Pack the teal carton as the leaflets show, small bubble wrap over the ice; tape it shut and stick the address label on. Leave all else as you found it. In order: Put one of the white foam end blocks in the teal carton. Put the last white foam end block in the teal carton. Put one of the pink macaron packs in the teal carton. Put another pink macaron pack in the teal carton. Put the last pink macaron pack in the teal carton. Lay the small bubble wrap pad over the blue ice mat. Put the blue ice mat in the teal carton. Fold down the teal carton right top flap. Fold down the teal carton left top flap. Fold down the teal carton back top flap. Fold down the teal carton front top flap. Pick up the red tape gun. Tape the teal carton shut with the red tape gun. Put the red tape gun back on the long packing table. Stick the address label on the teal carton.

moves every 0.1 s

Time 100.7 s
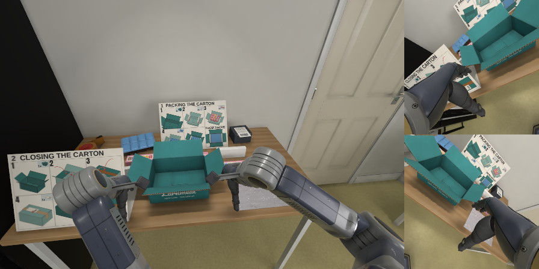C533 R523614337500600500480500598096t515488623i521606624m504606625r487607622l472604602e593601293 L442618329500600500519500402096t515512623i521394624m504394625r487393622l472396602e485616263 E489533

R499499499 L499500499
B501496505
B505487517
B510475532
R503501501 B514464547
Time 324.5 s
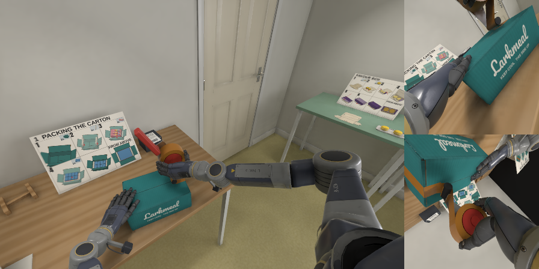C536 R471623375461509591416536460096t515491623i522607622m505607626r488603622l472601604e581579317 L425672342503589545495545411029t554396575i526356597m504347602r482355597l460377585e471630241 E480536

R502506500499499498500 Lt502501501
R500508500500499498500
R497509498500500498500 Lt503502500i500503503
R492508495500500497500
R487507493501500496500 Li500503504m502508508
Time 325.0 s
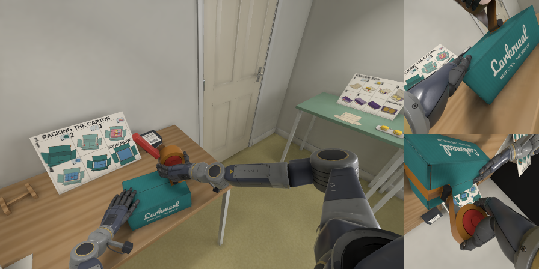C536 R471626375461511591417538460096t511491623i522606623m504607626r488604622l472601604e579577319 L425672342503589545495545411029t554396574i526357596m504347602r482355597l460377585e471630241 E480536

R482506492501500496500t502533502i497478504r502490502e478480514 Lt503501501
R480505490501500496500e474480514
R480505489501500496500t507533502r501489502e472484512
R480505489500500497500 Li500503503
R480504489500500497500t509534503i496479504 Lt501501501
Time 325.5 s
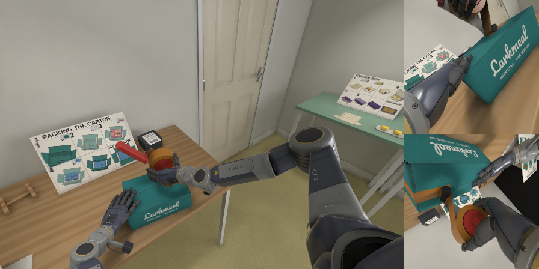C536 R461627371462510592420547462096t507491622i522606623m504607626r487604622l472601604e566567326 L425672342503589545495545411030t557396574i526356597m504347602r482355597l460377585e471630242 E480536

R480504489500500497500
R481504489500499497500t509533502i495479503m501479500 Lt500501501r502504505
R485505491500500498500
R492504494499500499500t509534502m501480500r501490502 Lt500501501
Lt500501501i500503504
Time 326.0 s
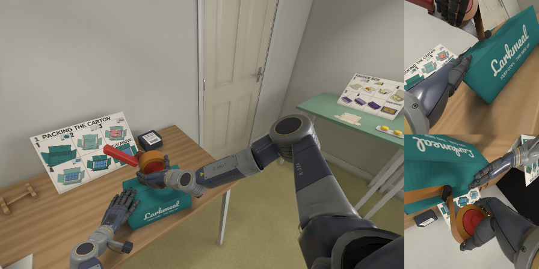C536 R454626367462510592423552463096t512490623i520606622m503607626r486604622l472601604e555561328 L425672342503589545495545411030t556396574i527356597m505347602r483355597l460377585e471630242 E480536

hold
Lt500500501
L501507496r500505505
L502498494496500501500t499501501
L504491488t499501501i500504504m501508508r501504504
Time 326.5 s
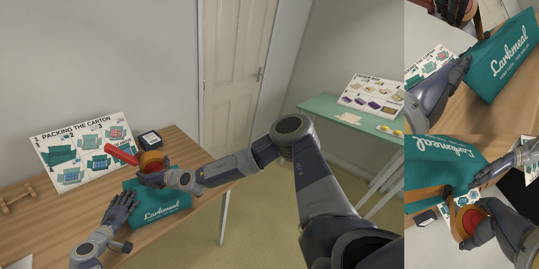C536 R454626367462510592423552463096t514491623i520606622m503606626r486603623l472601604e555560328 L425671341503590544495544410029t555396575i527357598m505348603r482356599l460377585e472630240 E480536

L511489477498500500500t501500500e510503478
L515492468i500499498m500504504r500499499e514502468
L517496465499500500500i500497496m500500499r499497497e517498467
R500506497 L515503468t499499499m499494494r499497496e520494477
L510514480499500500500i500498498m499493493e518492493
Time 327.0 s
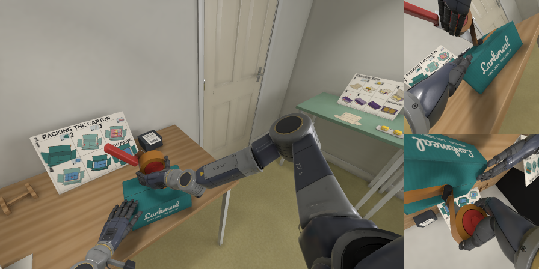C536 R454626367462510592423552463096t514491623i519606622m503606626r486602623l472601604e555560328 L432668326502590543496543410027t556396575i527358597m505352607r482356599l460377585e480630226 E480536

L504522491r500499499e510494503
L501522497e501498504
L501520498r500501502
L501516498i500503504m501503504
Lr500504505
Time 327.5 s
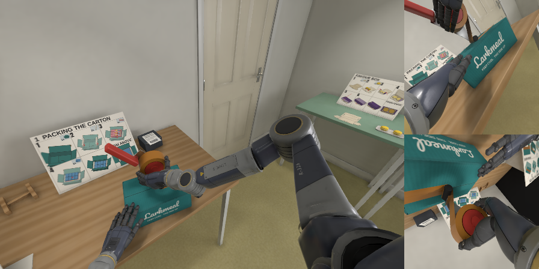C536 R453626367462510592423552463096t515491623i519606622m503606626r486602623l472601604e555561328 L433675324501589546496546411035t555396574i526350588m504340594r482349590l460377585e482629226 E480536

Lr500505507
Li501507510m501506509r500506508
R497506496499500500500 Li501508511m501508511
R489506492499500498500 Li501510512m501511513r500508510
R481507489499500497500 Li501512514m501513516r500508511
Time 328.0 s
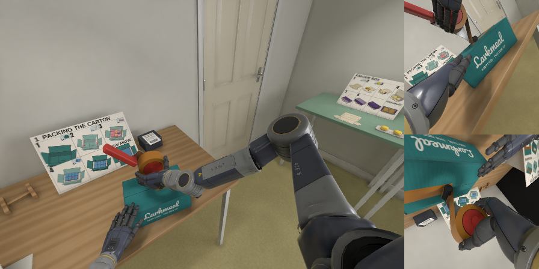C536 R452626366463510592424553464096t514490623i519606622m503606626r486603623l472601604e551560329 L433675324501588547496547412035t555396574i527351589m504341594r482350590l460377585e482629226 E480536

R477507487500499496500e469493501 Lm502513515r501511513
R476507487500499496500e466491499 L500512498i501511513r501512514
R476506487500500496500 Li501511513m501514515r501513514
R477506487500500497500 Li500512513m501515515r500513514
R477506487500500497500e476505497 Li500513514m501514515r500514514
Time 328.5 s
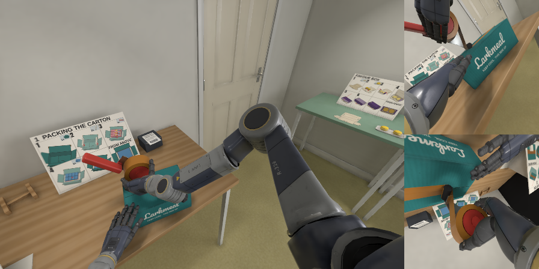C536 R440627361463509592429561465096t513490623i520606622m503606626r486603623l472601604e534553328 L433674325501588548496548412032t555396574i527353592m504344598r482352594l460377585e482629226 E480536

R477507487500500497500e478510497 Li500514514m501515515
R477507486500500496500e480512497 Li500513514r500514514
R477507486500500496500e480510496 Li500514514m501516515
R477506486500500497500e480508495 Li500514514m501516515r501514514
R477506486500500498500e479509494 Li500515515r501515514
